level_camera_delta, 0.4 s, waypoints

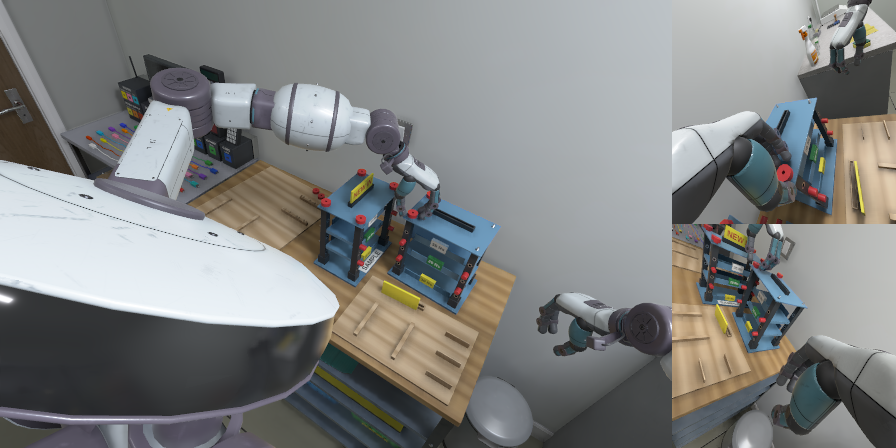R 523 694 415, 0 100 1, -3 -1 100, 31, tips 22 32 153, 33 84 154, 9 83 154. L 244 620 747, -1 100 -1, -100 -1 -4, 34, tips 21 -31 153, 34 -85 155, 9 -85 155. Base. Camera 890, 3 67 74, 100 -5 0

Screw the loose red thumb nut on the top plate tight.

R500500500500500500499t500500500i500500500m500500500 L500500499501438500501t500500500i500500500m500500500 B500500500
